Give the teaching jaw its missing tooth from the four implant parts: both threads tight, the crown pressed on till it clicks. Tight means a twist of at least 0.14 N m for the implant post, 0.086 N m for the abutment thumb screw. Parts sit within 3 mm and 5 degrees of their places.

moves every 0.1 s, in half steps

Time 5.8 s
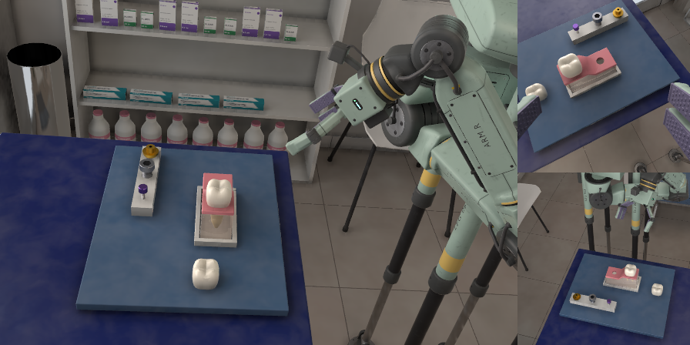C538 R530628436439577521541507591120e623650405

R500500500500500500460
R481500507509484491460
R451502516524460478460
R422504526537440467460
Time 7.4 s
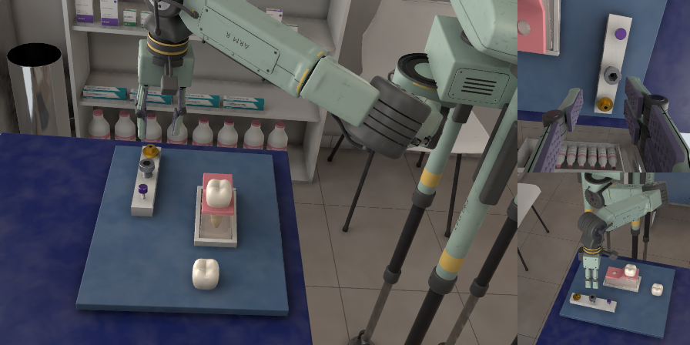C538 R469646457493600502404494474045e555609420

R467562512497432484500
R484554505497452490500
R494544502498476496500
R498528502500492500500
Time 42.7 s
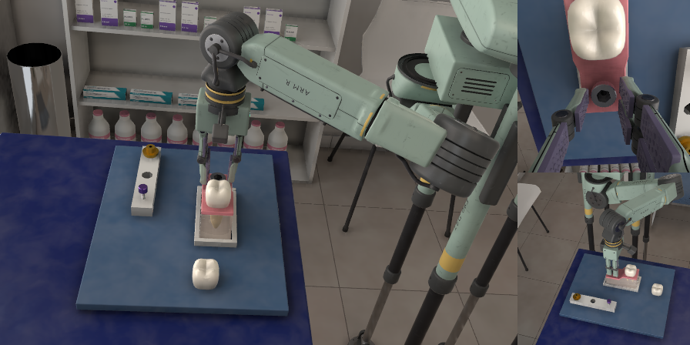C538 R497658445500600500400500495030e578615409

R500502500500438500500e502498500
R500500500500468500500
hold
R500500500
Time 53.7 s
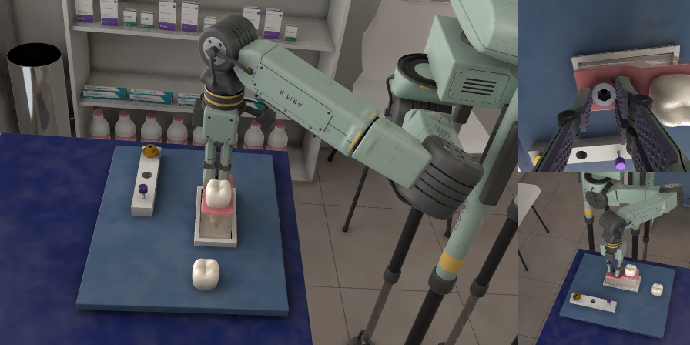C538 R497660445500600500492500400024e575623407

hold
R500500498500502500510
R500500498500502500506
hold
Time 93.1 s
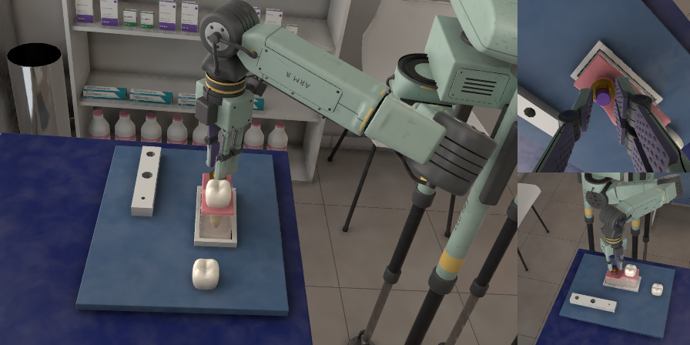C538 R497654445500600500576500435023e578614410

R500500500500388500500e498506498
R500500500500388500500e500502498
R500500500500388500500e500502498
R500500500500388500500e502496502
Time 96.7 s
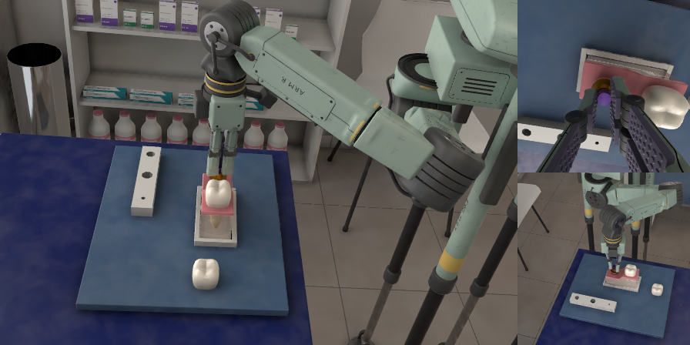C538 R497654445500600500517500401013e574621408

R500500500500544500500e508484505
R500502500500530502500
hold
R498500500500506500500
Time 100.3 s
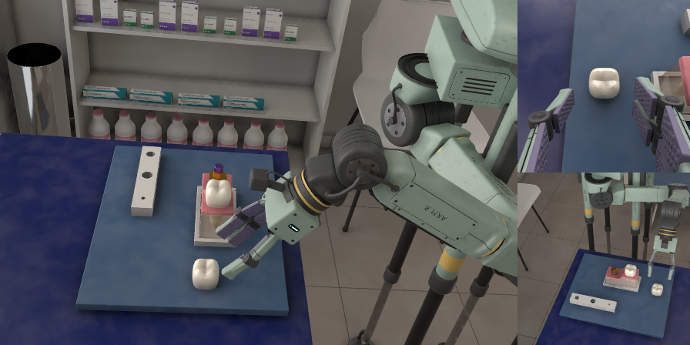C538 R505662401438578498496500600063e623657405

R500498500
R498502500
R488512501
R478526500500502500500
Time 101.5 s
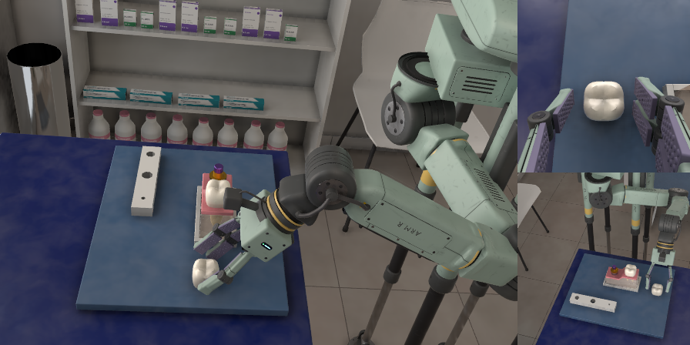C538 R497671401437578498497500600063e618660404

hold
R500500500500500500460
R500500500500500500460
R500500500500500500460
R500500500500500500460
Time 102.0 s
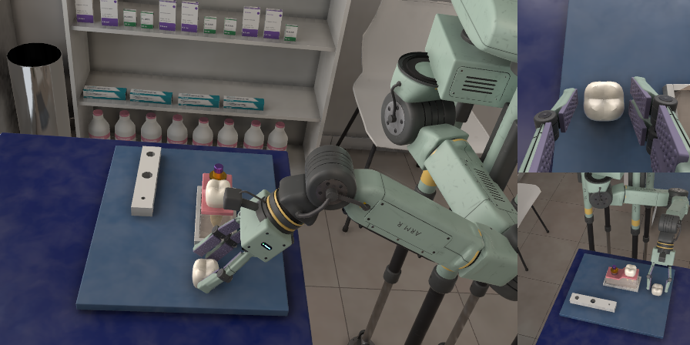C538 R497671401437578498497500600051e618660404

R500500500500500500460
R500500500500500500460
R500500500500500500490
R500500500500500500490
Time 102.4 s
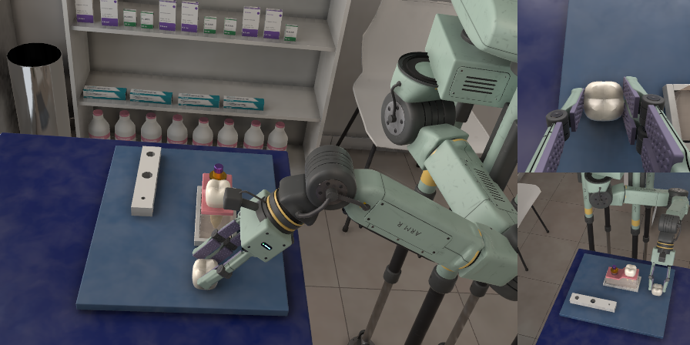C538 R497671401437578498497500600039e618660404

R500500500500500500490
hold
hold
hold
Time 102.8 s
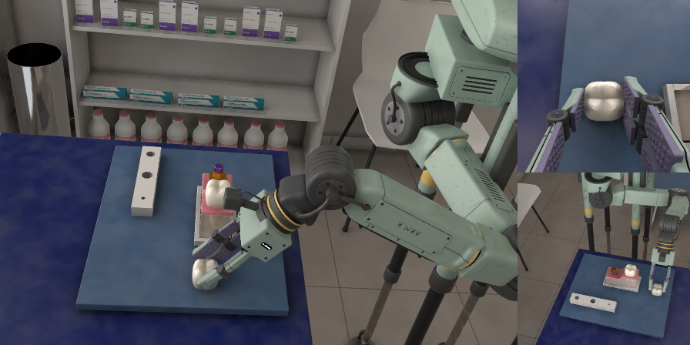C538 R497671401437578498497500600039e618660404

R500472500
R500444500
R502418502
R501406510
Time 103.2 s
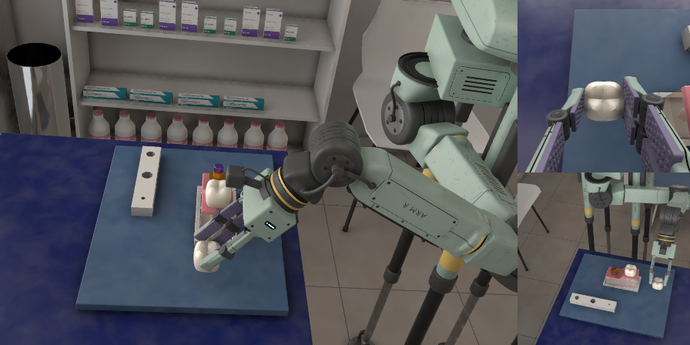C538 R497659401437578498497500600039e616654403

R502406532
R500418556
R502438578
R503456592
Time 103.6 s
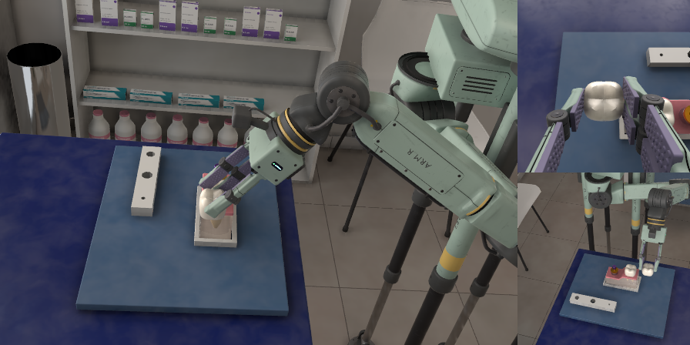C538 R498643414437578497496500600039e613642403

R503472598
R503484600500500500500
R503496594
R504504583
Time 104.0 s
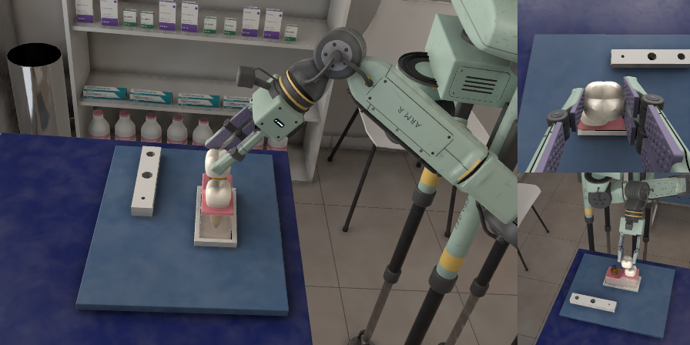C538 R499640434437578497496501600039e611634403

R503512570502500500500
R502520556
R501526536
R501526518
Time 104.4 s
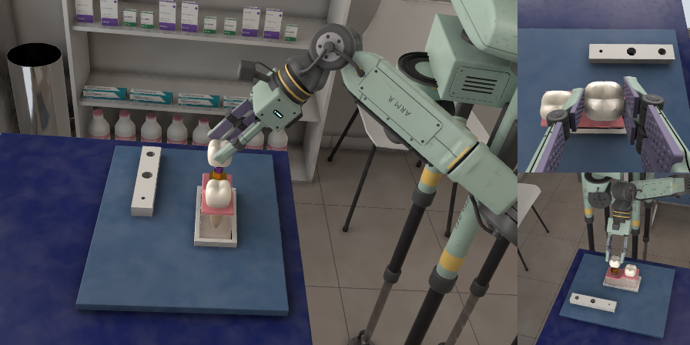C538 R499645444437578497496500600039e609632403

R501516508
hold
hold
R500500498
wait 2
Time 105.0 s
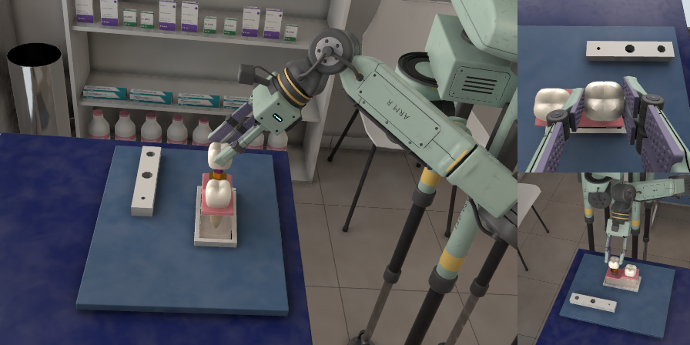C538 R499646445437578497496500600039e609633403

R498510500
R498520500
R500526500
R500524500
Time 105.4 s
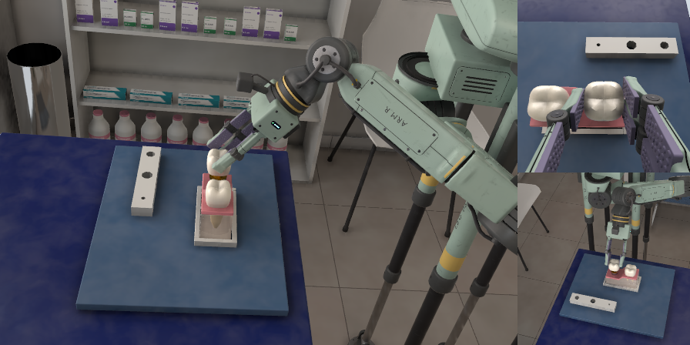C538 R499650445437578497496500600039e609635403

R500522500
R500520500
R500520498
R500514500
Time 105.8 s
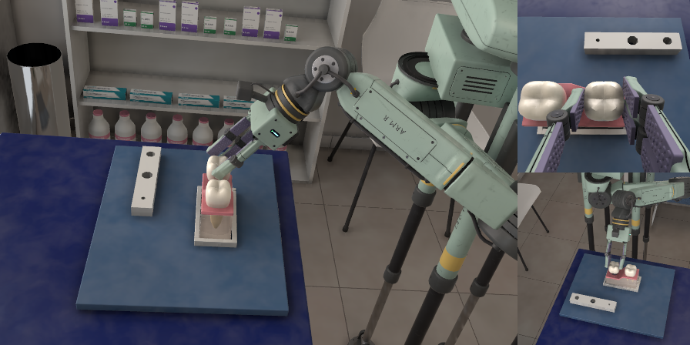C538 R499653445437578498496500600039e610637403

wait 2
R500506498
R500500498
R500498498
R500496498
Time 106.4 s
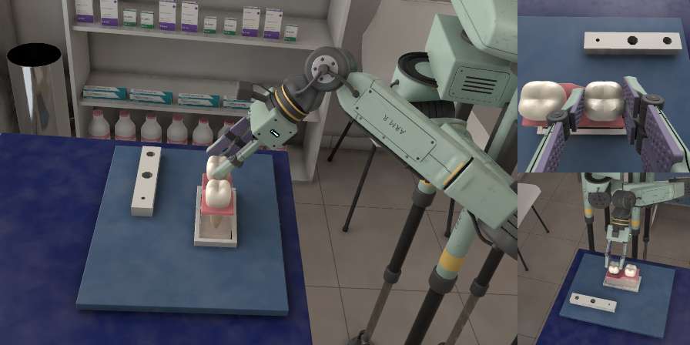C538 R499653445437578498496500600039e610637403

hold
hold
R500496500
hold
hold
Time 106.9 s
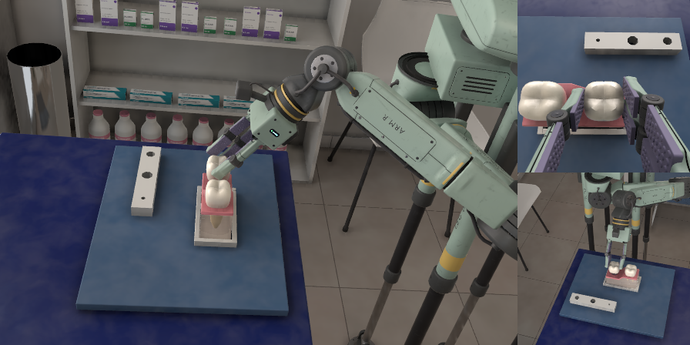C538 R499653445438578498496499600039e610637403

R500500500
R500500500498500500512
hold
R500500498
hold
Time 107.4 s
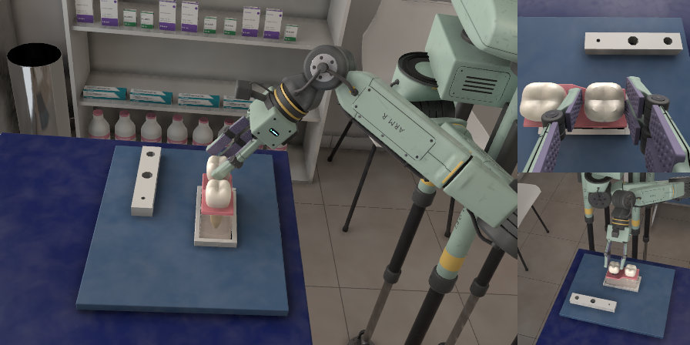C538 R499653445438578497496500600049e609636403

hold
hold
R504496502
R522474502
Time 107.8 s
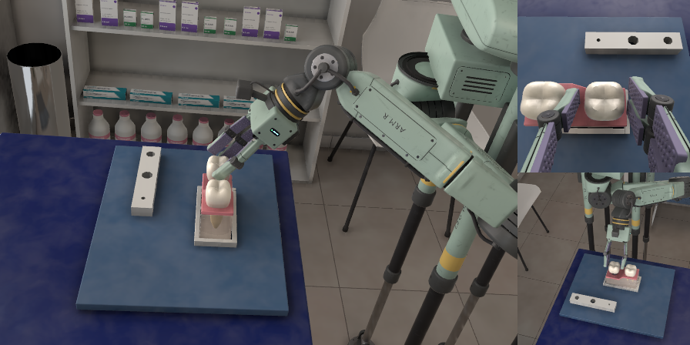C538 R499652445438578497496500600051e610636403

R540450501500500500529
R548430502
R544424503
R536430503
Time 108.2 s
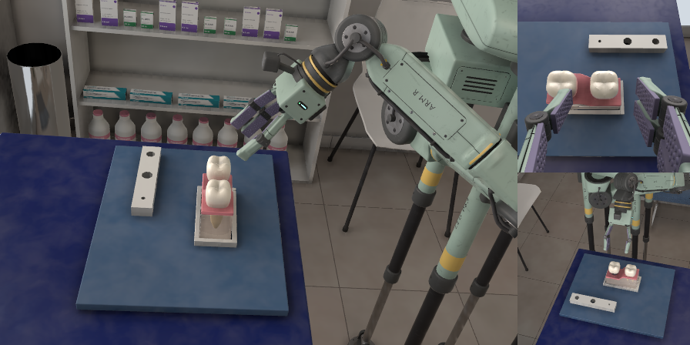C538 R509638445437578497496501600070e615632405

R528438502
R520450501
R514464501
R508480501
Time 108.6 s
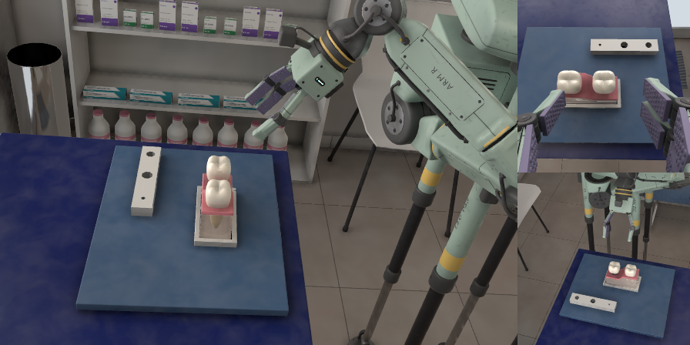C538 R513629446438578497496500600080e617627406

hold
hold
R500500500
hold
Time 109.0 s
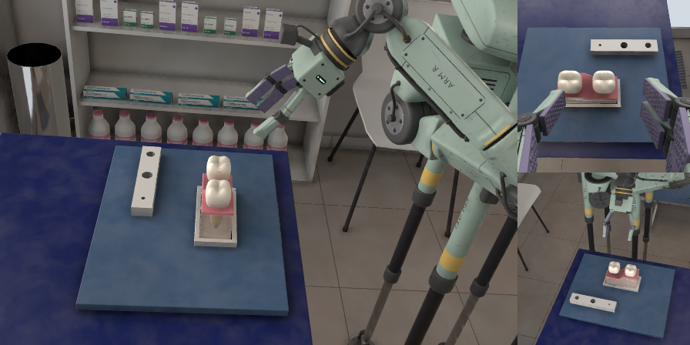C538 R513628446438578497496500600080e617627406

hold
hold
hold
hold
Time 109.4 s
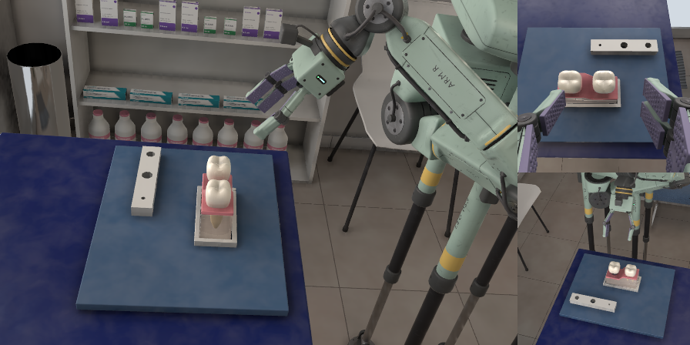C538 R513628446438578497496500600080e617627406

done
